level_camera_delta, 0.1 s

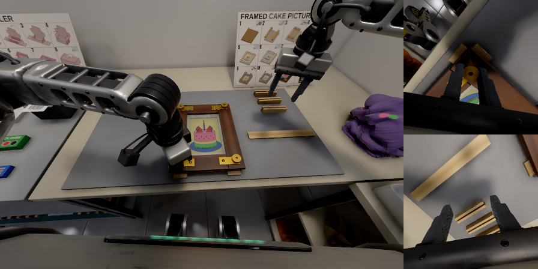R 256 264 357, 0 100 0, -94 0 34, 60. L -70 343 169, 0 100 0, -54 0 84, 23. Base. Head 2 53. Camera 407, 0 80 60, 100 0 0

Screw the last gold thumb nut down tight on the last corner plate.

R500500500 L501500500500542500477 B500500500 E500500
